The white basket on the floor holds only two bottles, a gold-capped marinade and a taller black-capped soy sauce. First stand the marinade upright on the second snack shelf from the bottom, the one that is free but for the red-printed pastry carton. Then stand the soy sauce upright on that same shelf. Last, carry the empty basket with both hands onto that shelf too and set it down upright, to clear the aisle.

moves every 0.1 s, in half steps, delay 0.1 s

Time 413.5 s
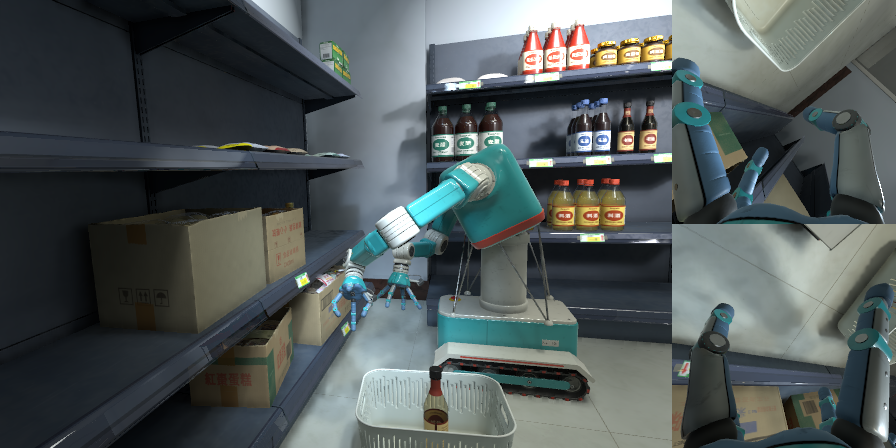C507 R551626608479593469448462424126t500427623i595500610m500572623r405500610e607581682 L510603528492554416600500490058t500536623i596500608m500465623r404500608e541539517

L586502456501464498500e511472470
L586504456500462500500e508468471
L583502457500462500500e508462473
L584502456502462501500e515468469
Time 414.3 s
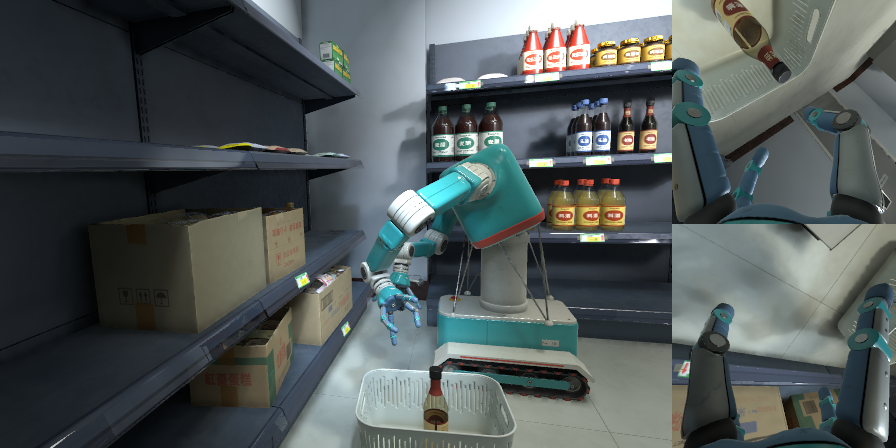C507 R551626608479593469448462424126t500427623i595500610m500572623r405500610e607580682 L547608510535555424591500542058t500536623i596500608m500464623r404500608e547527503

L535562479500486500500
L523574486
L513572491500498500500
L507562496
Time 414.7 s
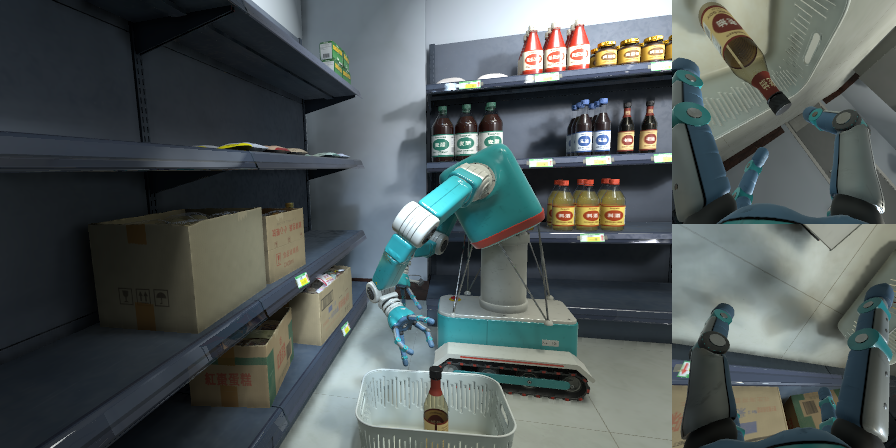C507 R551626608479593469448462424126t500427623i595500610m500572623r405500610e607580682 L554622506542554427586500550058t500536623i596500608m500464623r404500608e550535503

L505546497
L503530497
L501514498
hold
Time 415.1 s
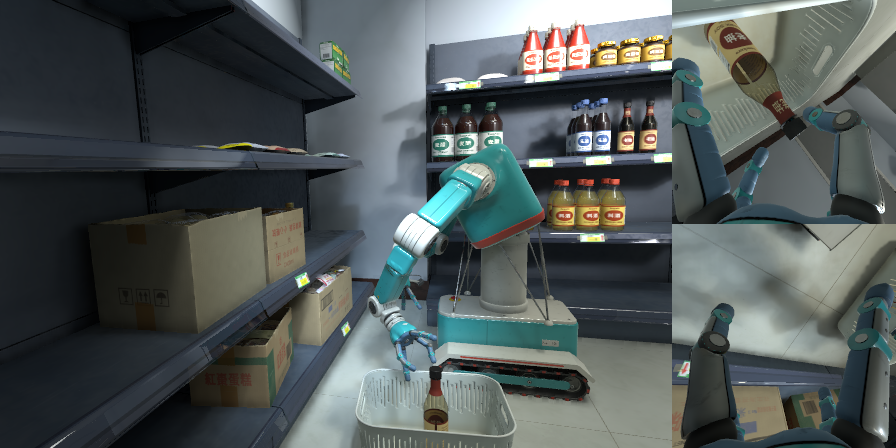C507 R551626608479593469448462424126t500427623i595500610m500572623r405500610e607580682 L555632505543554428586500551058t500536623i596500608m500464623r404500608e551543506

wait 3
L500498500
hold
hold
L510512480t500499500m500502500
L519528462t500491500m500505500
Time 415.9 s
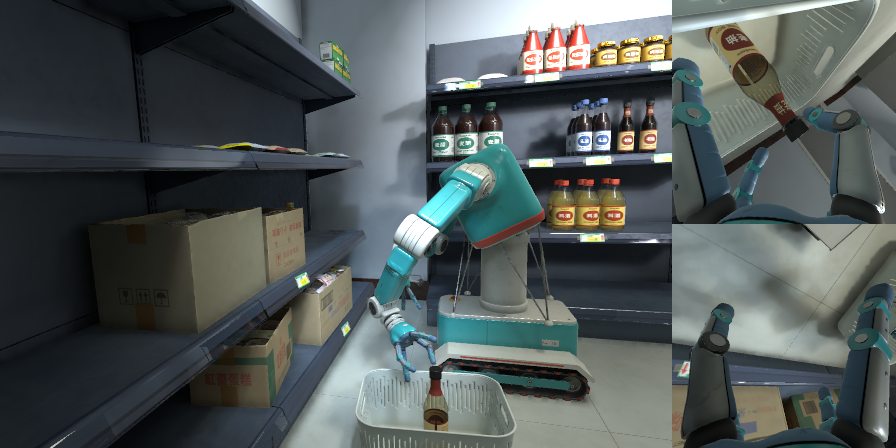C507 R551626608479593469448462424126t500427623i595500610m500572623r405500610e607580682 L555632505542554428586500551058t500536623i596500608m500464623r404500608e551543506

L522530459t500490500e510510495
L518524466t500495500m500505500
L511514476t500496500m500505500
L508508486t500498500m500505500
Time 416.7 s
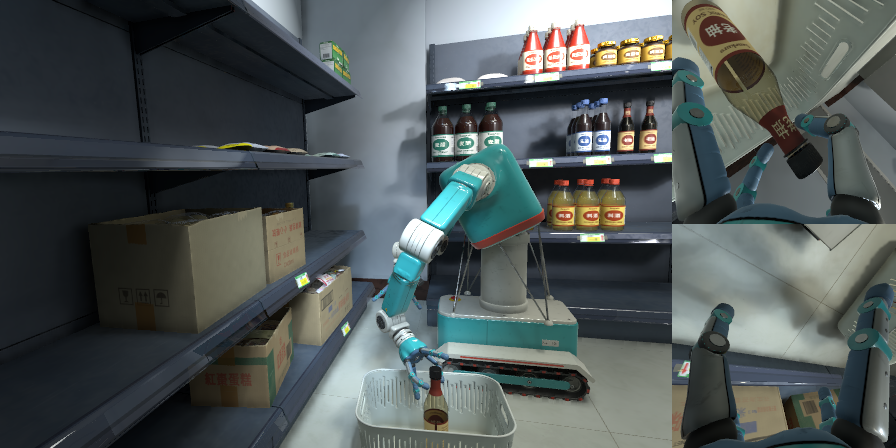C507 R551626608479593469448462424126t500427623i595500610m500572623r405500610e607581682 L560640495542554428586500551035t500523622i596500609m500475622r404500609e554546505

Lr499500499
Lt500496500m500502501
L502496499t500495500i501500499m500504500
L503496497t500495500m500505500
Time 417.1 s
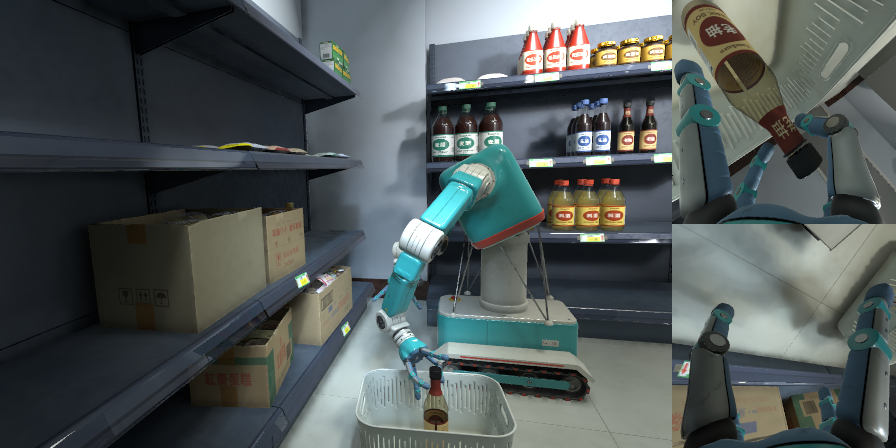C507 R551626608479593469448462424126t500427623i595500610m500572623r405500610e607581682 L560640495542554428586500551036t500524623i595500610m500475623r405500610e554546505

L503496497t500495500m500505500
Lt500495500m500505500
Lt500499500m500505500
Lt500501500m500505500
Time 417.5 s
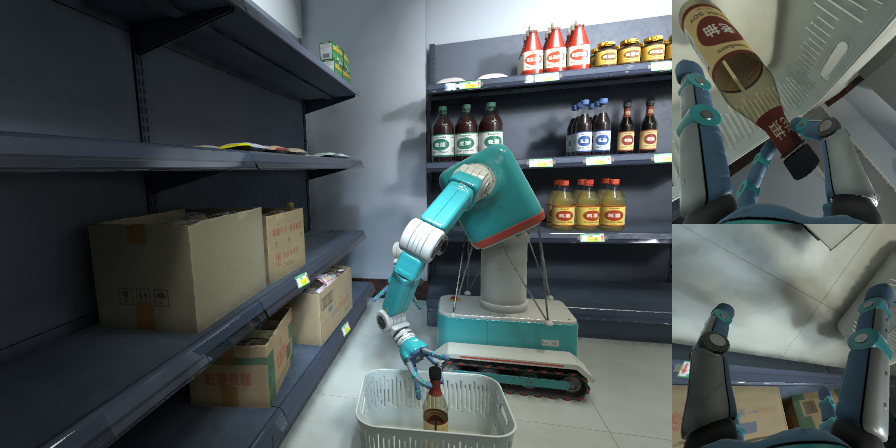C507 R551626608479593469448462424126t500427623i595500610m500572623r405500610e607581682 L560639495542554428586500551024t500518623i595500610m500481623r406500610e554546504

Lt500495498m500505498
Lt500487494i499500501m500512493r501500500
Lt500482491i496500503m500519488r503500503
Li494500505m500521488r505500504
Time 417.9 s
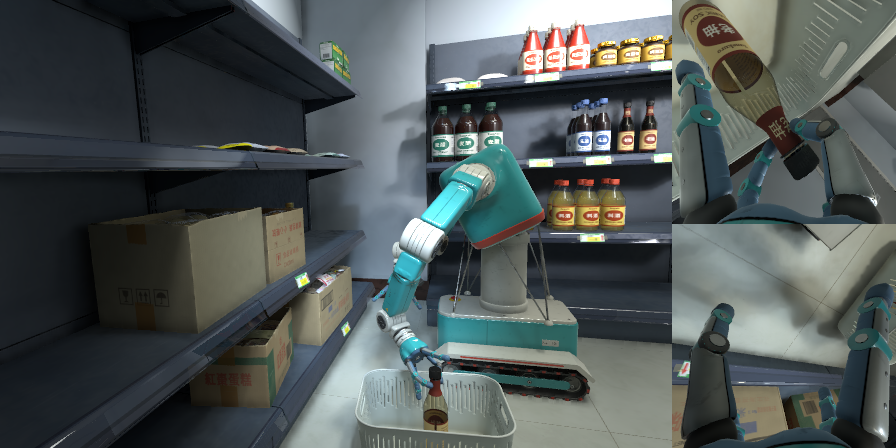C507 R551626608479593469448462424126t500427623i595500610m500572623r405500610e607581682 L560639495542554428586500551020t500517623i594500611m500483623r407500612e554546504

Li494500505r505500504
Li495500504m500521488r505500503
L500492500i496500503r504500503
L500468500i497500502r504500502
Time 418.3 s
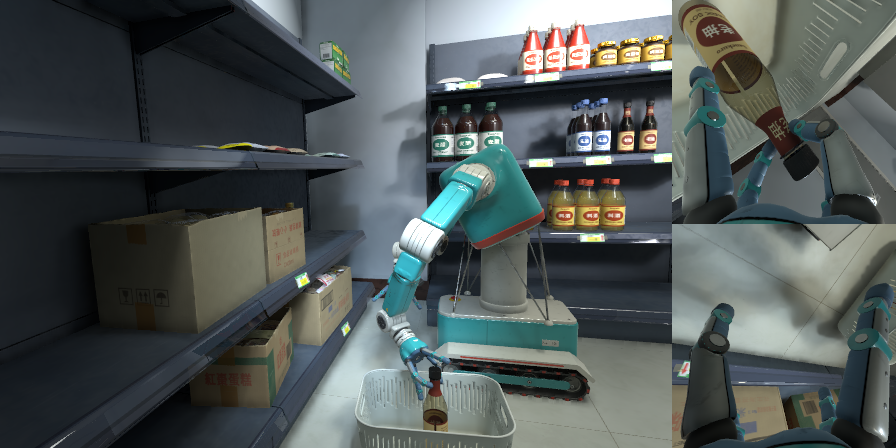C507 R551626608479593469448462424126t500427623i595500610m500572623r405500610e607581682 L560639495542554428586500551020t500516623i588500616m500483622r413500616e554546504

L500440500500500500500r504500503
L499426498500502500500
L494422492500504500500i498500501r503500502
L490418485500506500500r499500500
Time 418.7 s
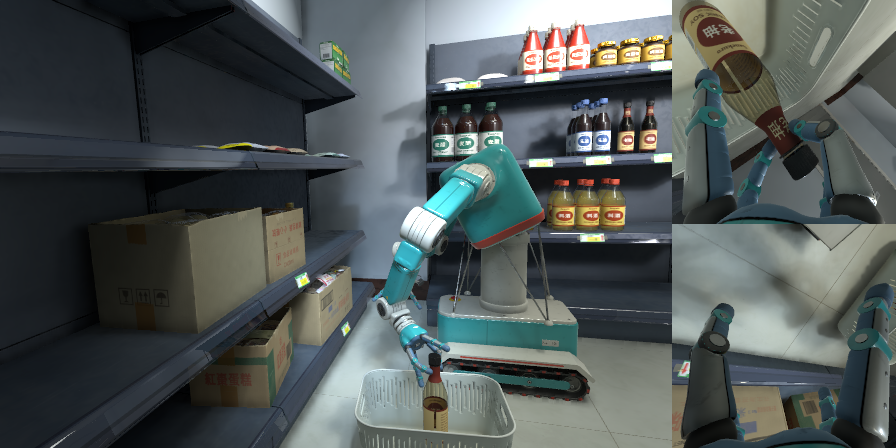C507 R551626608479593469448462424126t500427623i595500610m500572623r405500610e607581682 L560628494542555427587500550020t500516623i585500617m500483622r417500619e554538500

L485416479500508500500i498500501
L479414471500512500500i497500502
L473412463498514499500
L470410460498516499500
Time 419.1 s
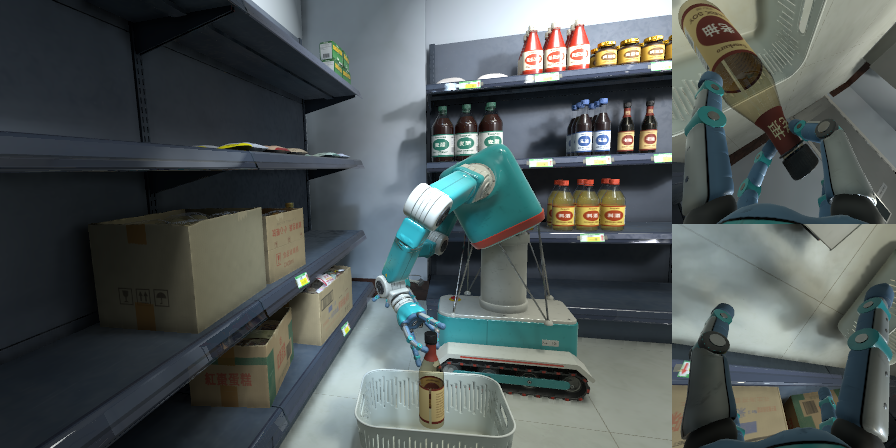C507 R551626608479593469448462424126t500427623i595500610m500572623r405500610e607581682 L556610489536555425590500543020t500516623i582500619m500483622r417500619e556523494

L467410463500520500500
L459414476500522500500i501500499
L451420490500526500500
L442428506498528499500
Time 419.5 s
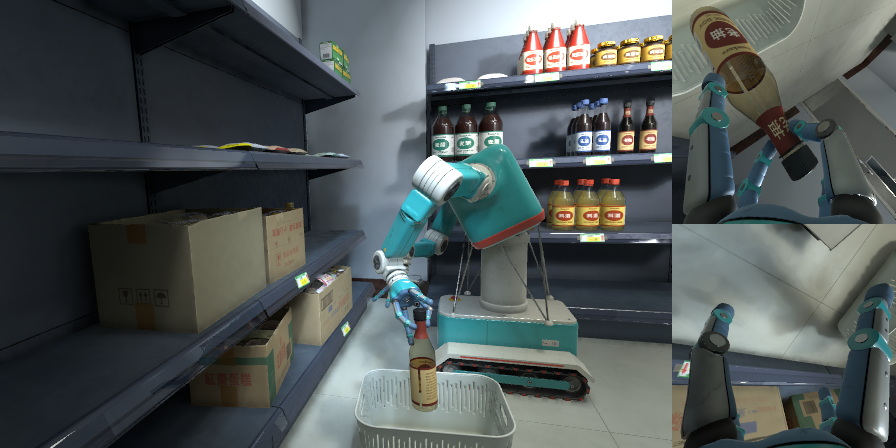C507 R551626608479593469448462424126t500427623i595500610m500572623r405500610e607581682 L547592482524555420596500529020t500516623i581500620m500483622r417500619e561506490

L433436522498532499500i498500501
L427444537500534500500
L422450548499536502500
L418452553499538502500
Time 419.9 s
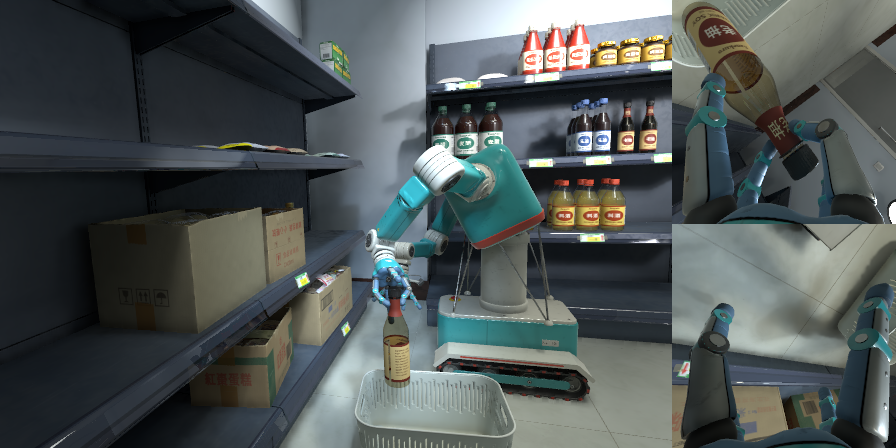C507 R551626608479593469448462424126t500427623i595500610m500572623r405500610e607581682 L532580488504555417600500505020t500516623i580500620m500483622r417500619e562500490

L418452553500538500500e479500515
L419452551500538500500e479496517
L420452552499538502500
L422452552499536502500
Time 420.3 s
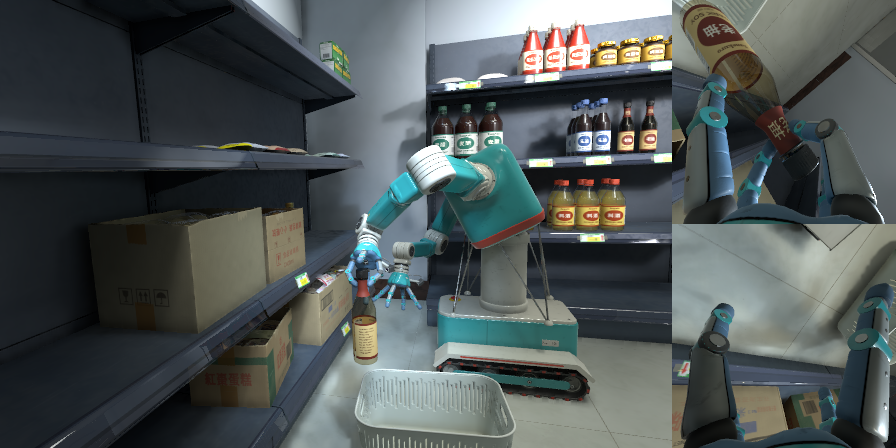C507 R551627608479593469448462424126t500427623i595500610m500572623r405500610e607580682 L513571499480555419597499476020t500516623i579500620m500483622r417500619e558500492

L426448556499536502500
L439452561500538500500
L451452569500538500500
L467450578499538502500
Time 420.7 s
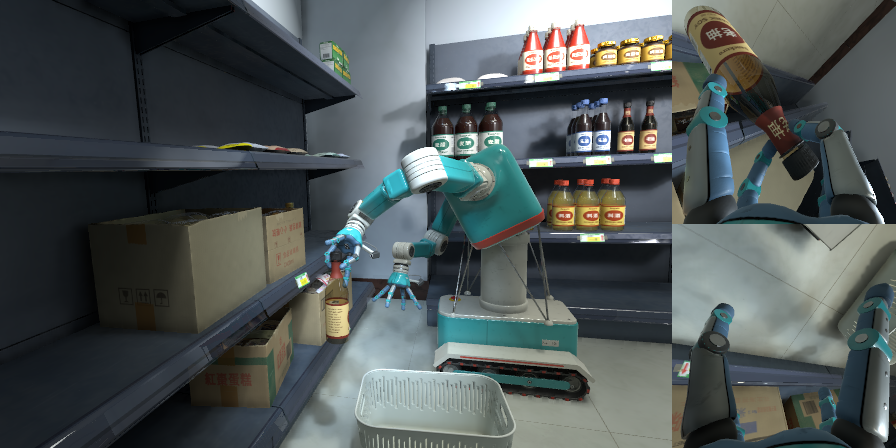C507 R551626608479593469448462424126t500427623i595500610m500572623r405500610e607581682 L497561512459555428587500450020t500516623i579500620m500483622r417500619e555500495

L481450586499538502500
L495448590499538502500
L502448594500536500500
L505448597500536500500
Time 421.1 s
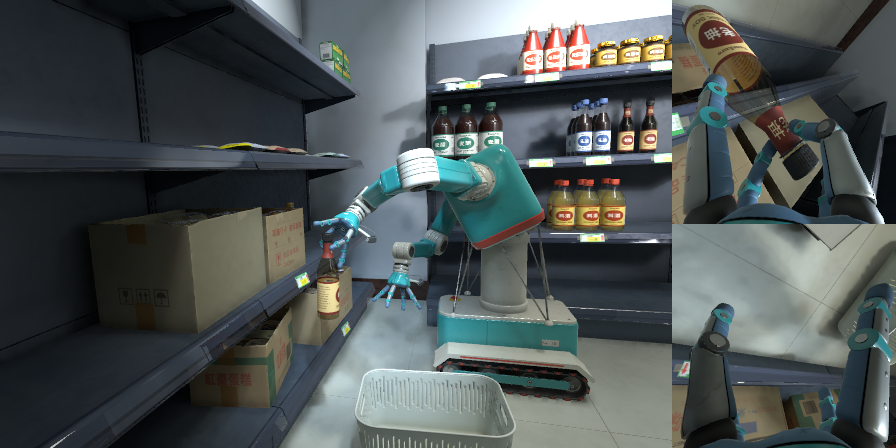C507 R551626608479593469448462424126t500427623i595500610m500572623r405500610e607581682 L493551531440555442569500428020t500516623i579500620m500483622r417500619e551500497

L503448597500538500500e474492526
L504448595499538502500
L505448597499538502500
L504450595502536501500
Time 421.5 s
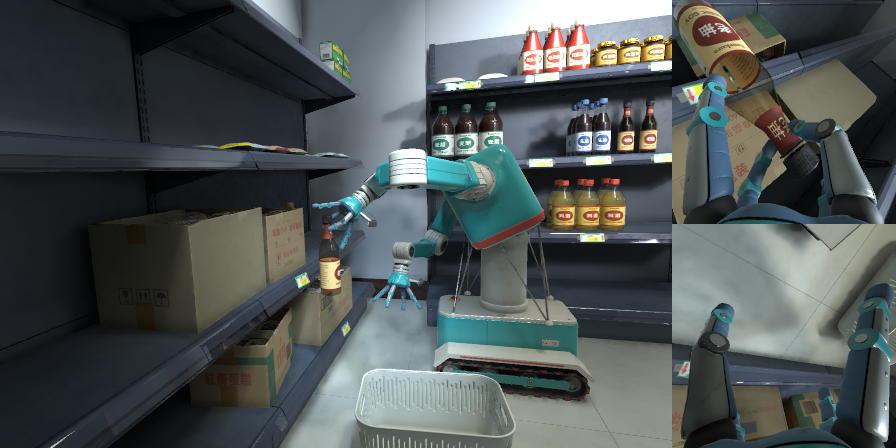C507 R551626608479593469448462424126t500427623i595500610m500572623r405500610e607581682 L493541553426555461546500411020t500516623i579500620m500483622r417500619e546499503

L503448597502536501500
L503446597500538500500
L503448597500538500500
L496454593499532502500e470488545
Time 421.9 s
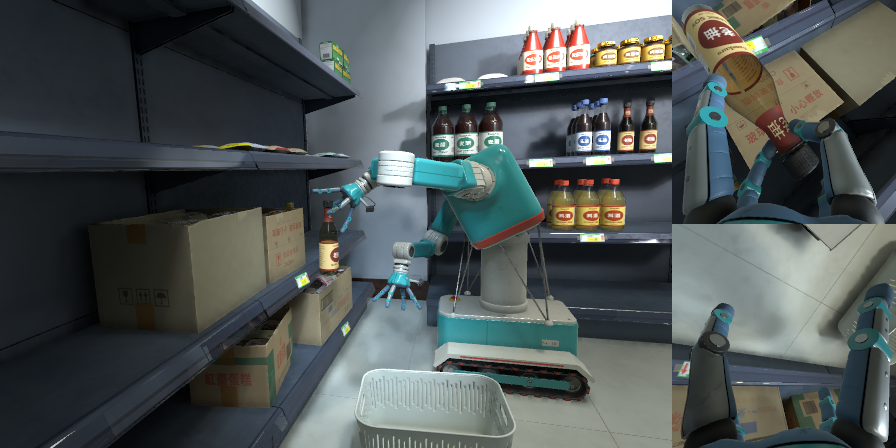C507 R551626608479593469448462424126t500427623i595500610m500572623r405500610e607581682 L493531575418555483520500402020t500516623i579500620m500483622r417500619e539499510

L489460588501526502500
L480468584502518501500
L470480581500512500500
L459484578499504502500
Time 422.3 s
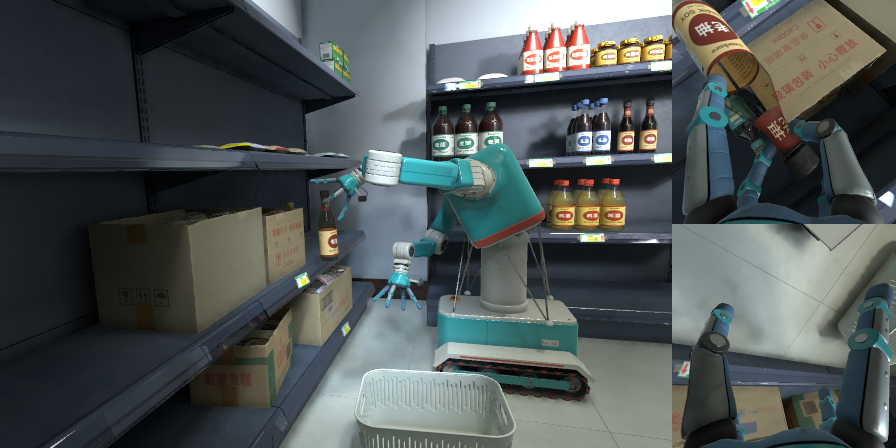C507 R551627608479593469448462424126t500427623i595500610m500572623r405500610e607580682 L489524594417555498503501400020t500516623i579500620m500483622r417500619e532497521

L452490572500496500500
L452498565500492500500
L457502556501492502500
L464502546501494502500
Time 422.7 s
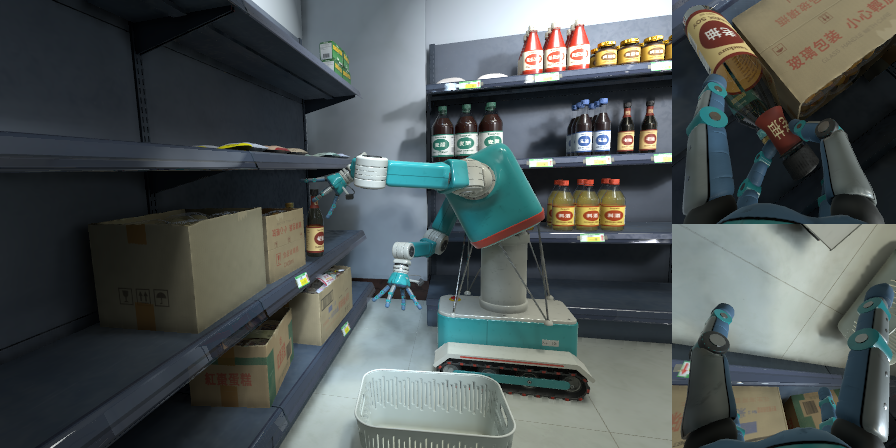C507 R551626608479593469448462424126t500427623i595500610m500572623r405500610e607580682 L479524609417555495506500400020t500516623i579500620m500483622r417500619e526500538

L473502536500494500500
L485502523
L492500512
L498498506
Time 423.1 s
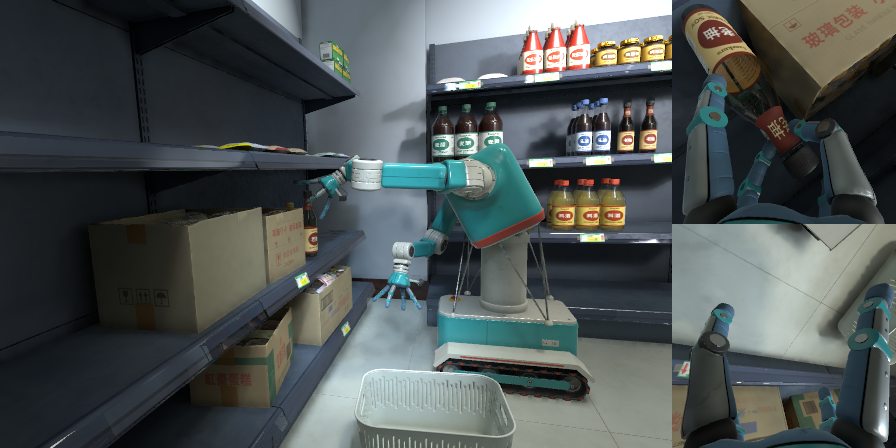C507 R551626608479593469448462424126t500427623i595500610m500572623r405500610e607580682 L473526616417555492509500400020t500516623i579500620m500483622r417500619e523502548

hold
L502494499
hold
hold
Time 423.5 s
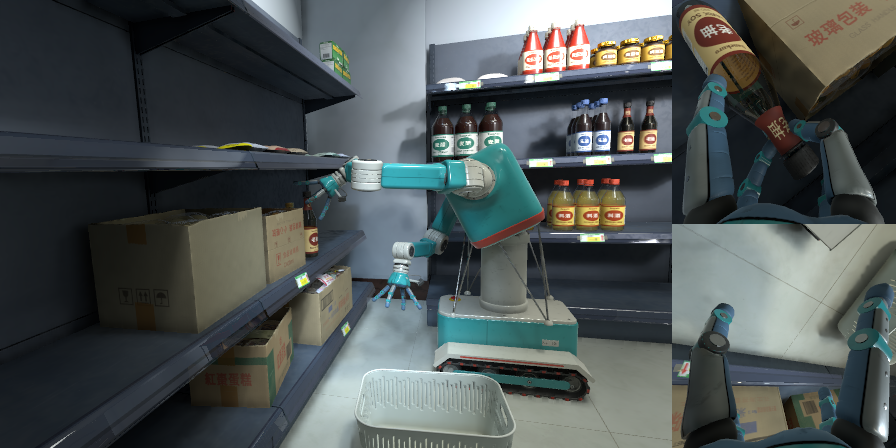C507 R551626608479593469448462424126t500427623i595500610m500572623r405500610e607580682 L473526617417555492509500400020t500516623i579500620m500483622r417500619e523502549

hold
hold
L504492499
hold
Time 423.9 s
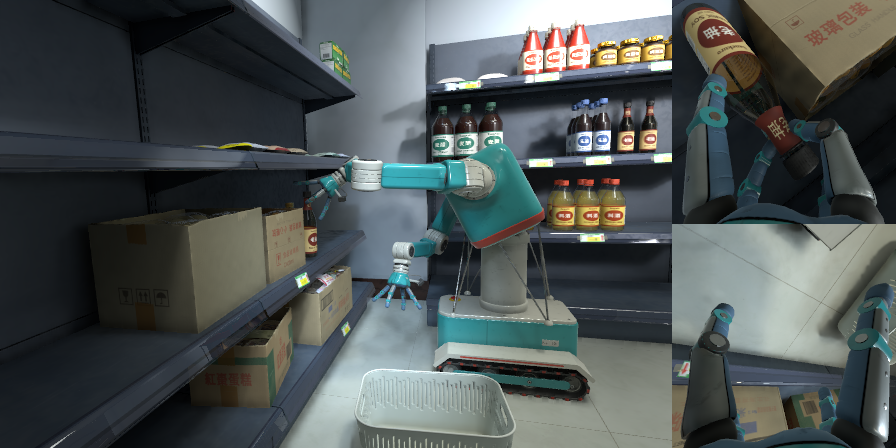C507 R551626608479593469448462424126t500427623i595500610m500572623r405500610e607580682 L473526617417555492509500400020t500516623i579500620m500483622r417500619e523502549

hold
hold
L502496501
L502500501
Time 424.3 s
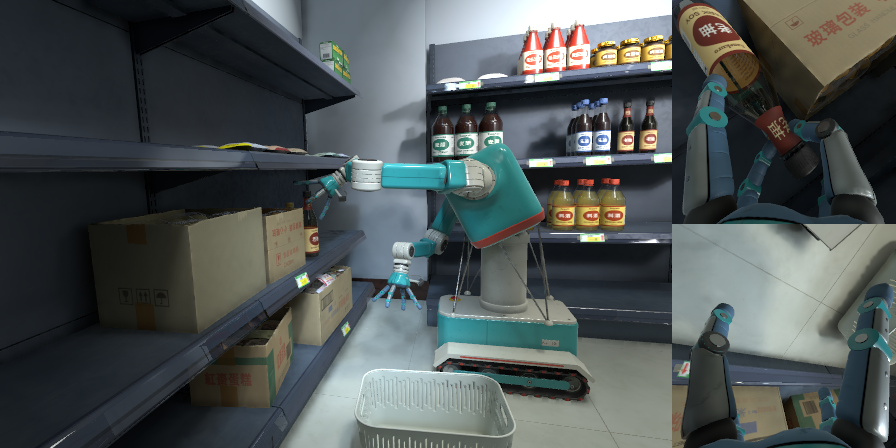C507 R551626608479593469448462424126t500427623i595500610m500572623r405500610e607580682 L473526617417555492509500400020t500516623i579500620m500483622r417500619e523502549

L502504499e499496502
L502506499
L502504501
L502504501
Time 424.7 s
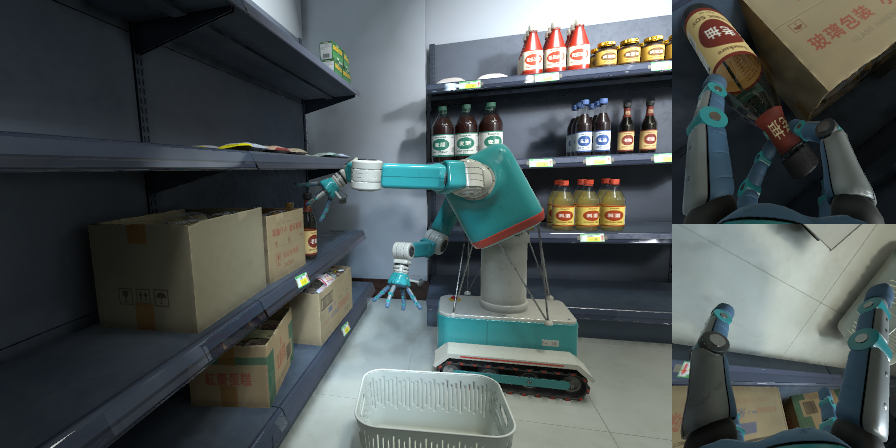C507 R551626608479593469448462424126t500427623i595500610m500572623r405500610e607580682 L473528617417555492509500400020t500516623i579500620m500483622r417500619e523502549

L502506501
L502506499
L502506499
L502494499
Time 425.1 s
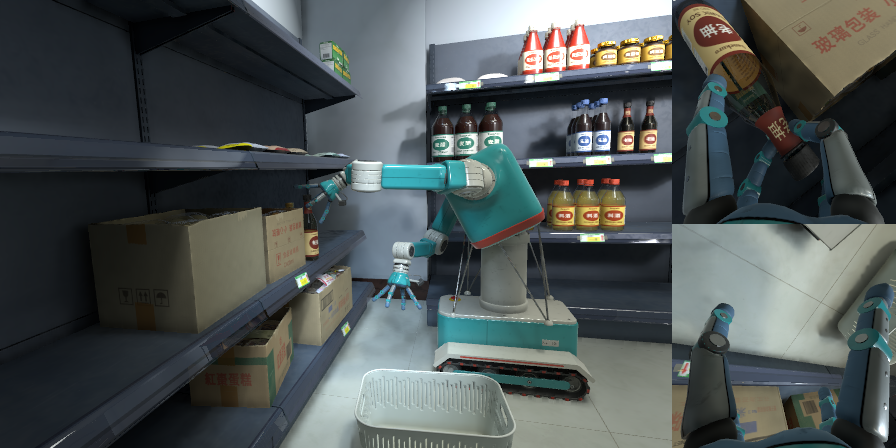C507 R551626608479593469448462424126t500427623i595500610m500572623r405500610e607580682 L473529617417555493509501400019t500516623i579500620m500483622r417500619e523503549

hold
L500494500
hold
hold
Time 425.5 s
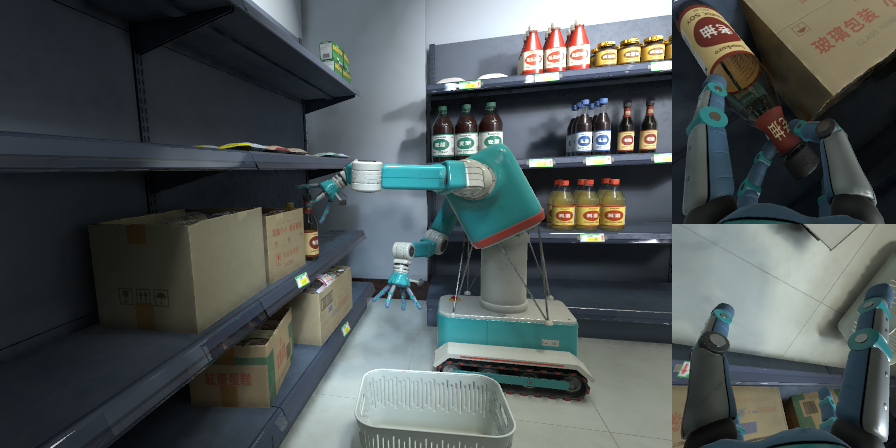C507 R551626608479593469448462424126t500427623i595500610m500572623r405500610e607580682 L473529617417555492509500400019t500516623i579500620m500483622r417500619e523503549

hold
L502496499t500492496m500511495r499500499
Lt500499500m500501500r499500500
Lt500502500m500499500
Lt500503500m500498500r499500499
Lt500504499m500497499
Lt500508500i505500497m500493500r496500497
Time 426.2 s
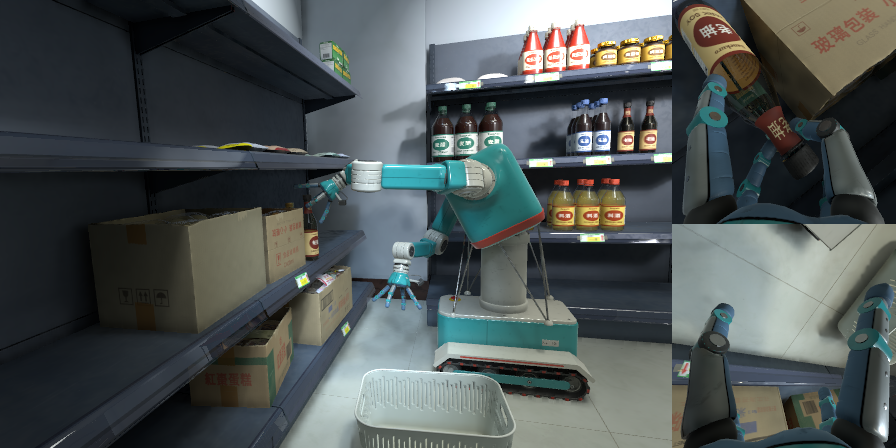C507 R551626608479593469448462424126t500427623i595500610m500572623r405500610e607580682 L473529617417555492509500400024t500518623i579500620m500481623r418500619e523503549

Li510500494m500492500r491500494
Li511500493m500492500r489500492
Lt500502500i509500494m500497500r491500493
Li505500496m500500501
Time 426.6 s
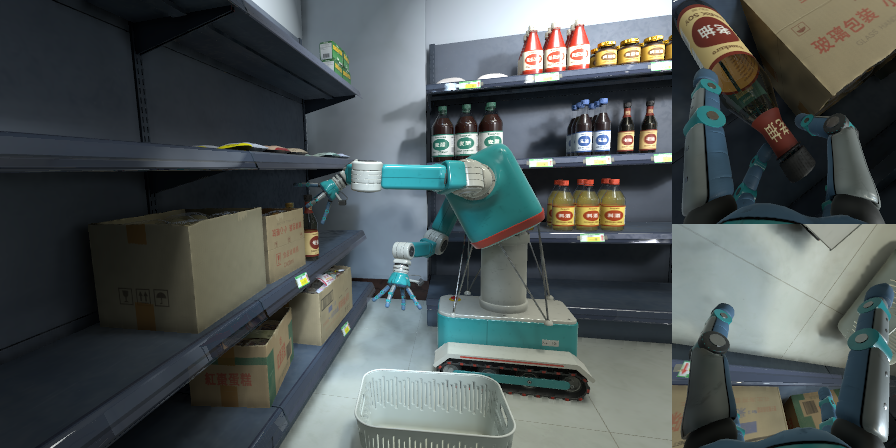C507 R551626608479593469448462424126t500427623i595500610m500572623r405500610e607580682 L473529617417555492509500400039t500526623i588500616m500473623r410500614e523503549

L518496501t500509500i504500497m500494500r497500497
L549492502500504500500i503500497r497500497
L573496500502508501500i503500497m500494500
L576506495504508499500i504500496
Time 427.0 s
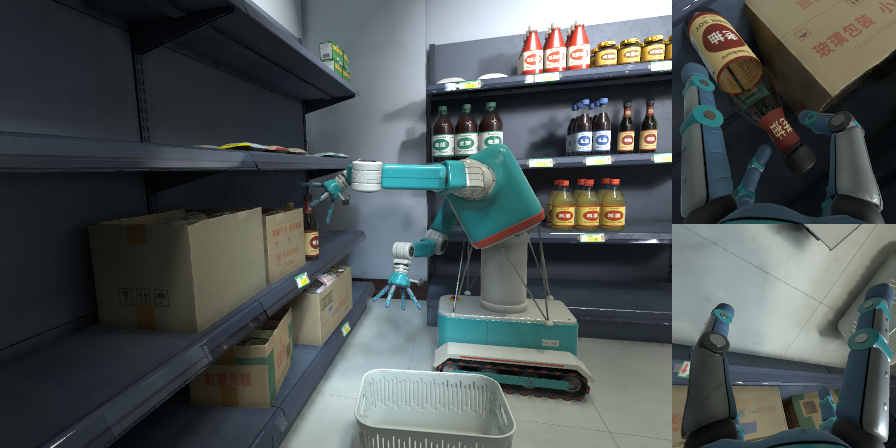C507 R551626608479593469448462424126t500427623i595500610m500572623r405500610e607580682 L478529617417555493508500400050t500532623i592500612m500469623r408500612e523503548

L570526489507506498500
L562544480513502498500
L550566471518496497500e506538466
L537582467522490496500
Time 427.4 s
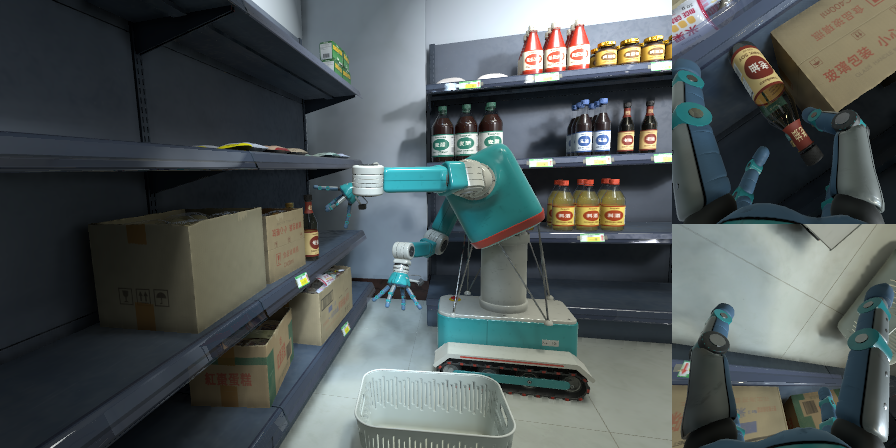C507 R551626608479593469448462424126t500427623i595500610m500572623r405500610e607580682 L493534615417556500504506400056t500535623i596500608m500466623r408500612e524507543

L528594462524486495500
L524598461524482495500
L524598461524482495500
L524598461525482493500e526558462
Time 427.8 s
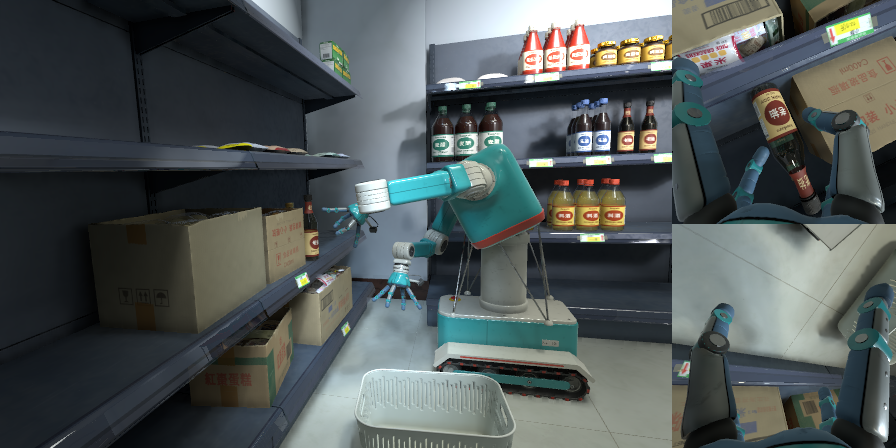C507 R551626608479593469448462424126t500427623i595500610m500572623r405500610e607581682 L500555607419558502514524404056t500535623i596500608m500466623r408500613e527520535

L524600459527480493500e528556460
L524598461526480495500e532558461
L524598461524482495500e535558464
L524592459523480494500e537552465
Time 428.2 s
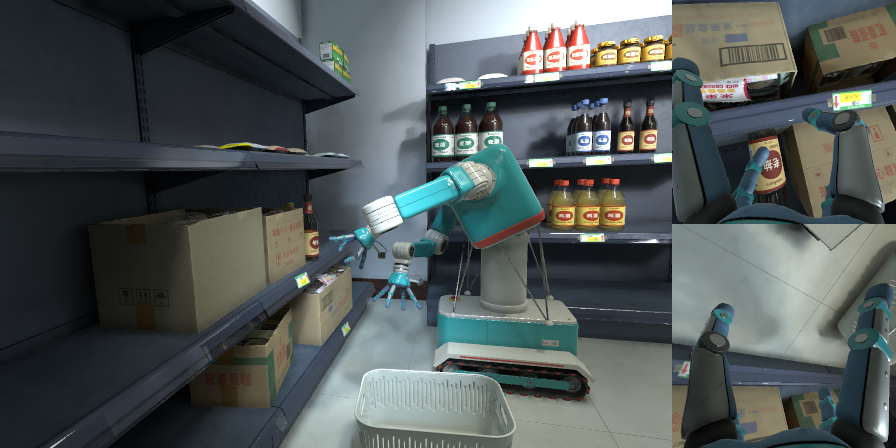C507 R551626608479593469448462424126t500427623i595500610m500572623r405500610e607580682 L505577598421562503529541413056t500535623i596500608m500466623r408500613e533533527

L529586458523478494500e538548469
L533572458522476496500e537544473
L539556457518472497500e533540478
L544540455515470498500e532536482
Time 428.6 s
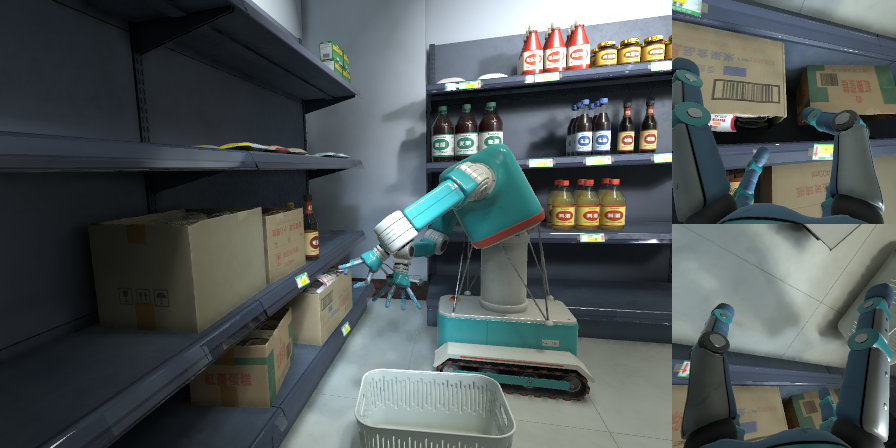C507 R551626608479593469448462424126t500427623i595500610m500572623r405500610e607580682 L512596589423564501544553428056t500535623i596500608m500466623r408500613e541543520

L548526456515468500500e532532482
L553520455513466499500
L553516453513464499500
L553514453513464499500
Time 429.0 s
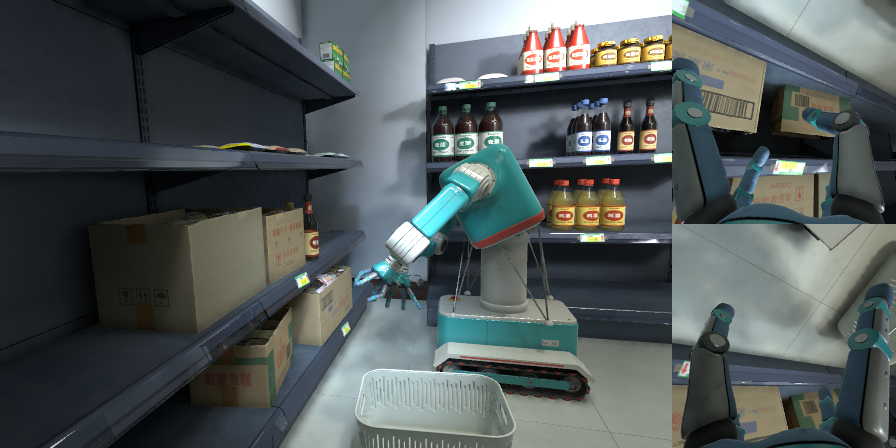C507 R551626608479593469448462424126t500427623i595500610m500572623r405500610e607580682 L522603579425566489560560447056t500535623i596500608m500466623r408500613e548551516

L553514453513464499500
L553516453512464501500e536522483
L551516454512466501500e536520483
L553516455512466501500e539520480
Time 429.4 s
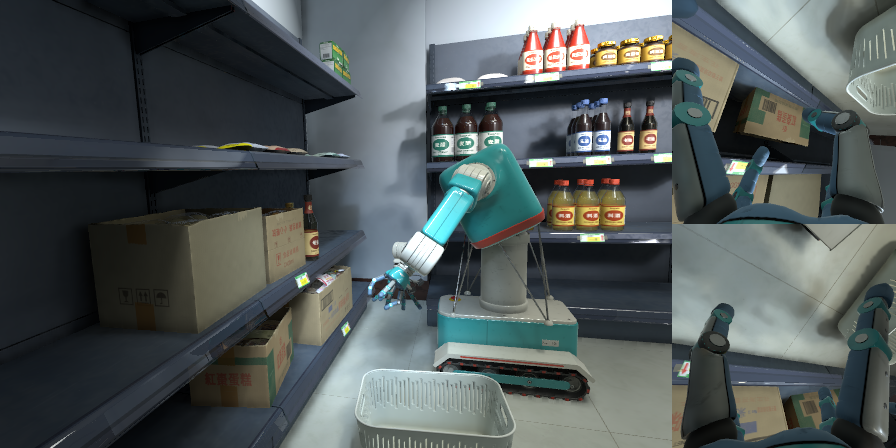C507 R551626608479593469448462424126t500427623i595500610m500572623r405500610e607580682 L534607568430567476571564471056t500535623i596500608m500466623r408500613e557556512

L553514453512464503500e543520479
L553514453512464503500e555522476
L553516455512464503500e582530470
L551516452511466505500e596528470
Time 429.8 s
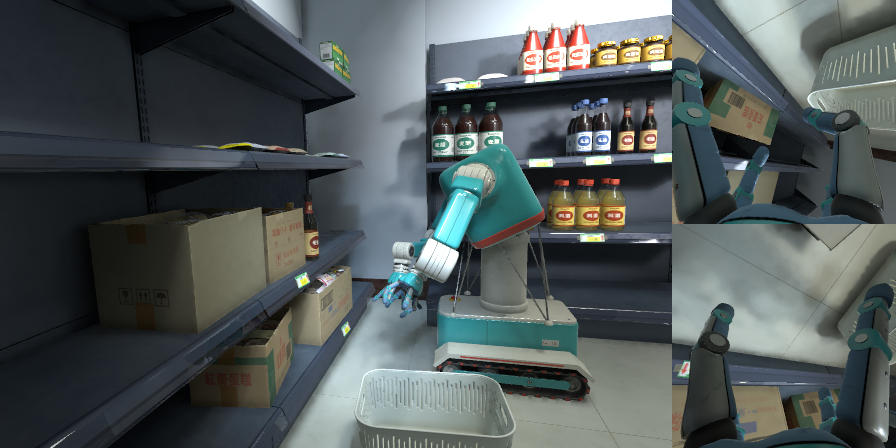C507 R551626608479593469448462424126t500427623i595500610m500572623r405500610e607580682 L545611558437569464575567497056t500535623i596500608m500466623r408500613e567561507

L551516452511466505500e589518472
L551516452511464505500e578510475
L553514455511464505500e585508479
L553514455509466505500e595504480
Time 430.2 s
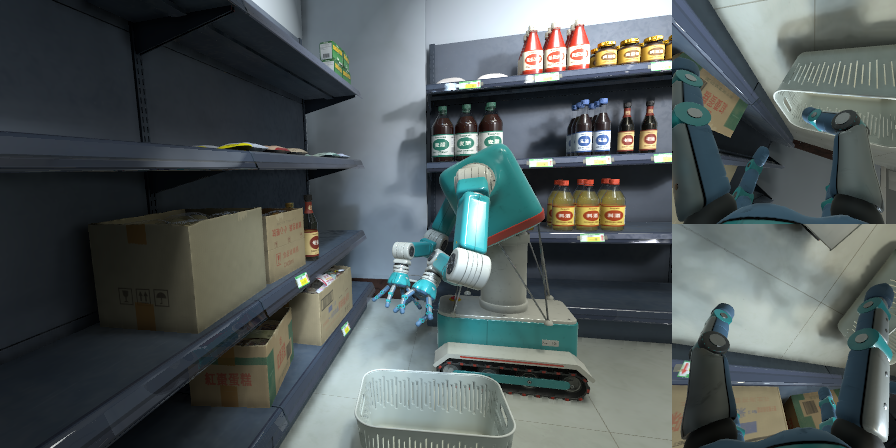C507 R551626608479593469448462424126t500427623i595500610m500572623r405500610e607580682 L557615547446570454570568522056t500535623i596500608m500466623r408500613e586565501

L553516453508466507500e603500484
L551516452508464507500e605496489
L551516452508464507500e607492496
L551516454508464509500e608488500
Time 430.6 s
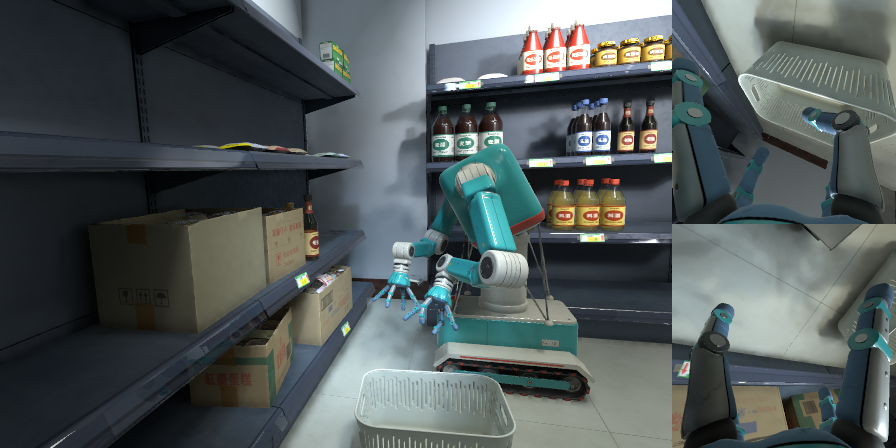C507 R551626608479593469448462424126t500427623i595500610m500572623r405500610e607580682 L568619537456572446558569544056t500535623i596500608m500466623r408500613e608565497

L549518454508466509500e593484504
L546522457508468509500
L538532461507474506500
L528544469505480504500
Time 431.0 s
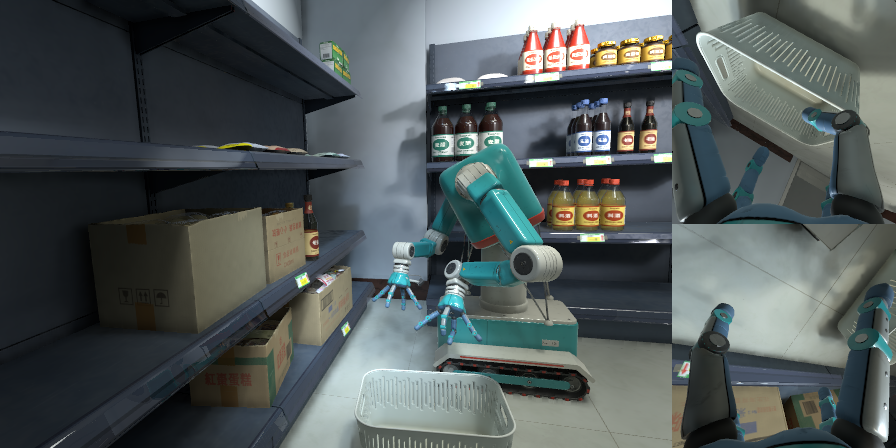C507 R551626608479593469448462424126t500427623i595500610m500572623r405500610e607580682 L579624527467573440539568561056t500535623i596500608m500466623r408500613e627562497

L515550475503486503500
L507550483e500508508
L501544490502498501500e492510506
L498532493e492510506
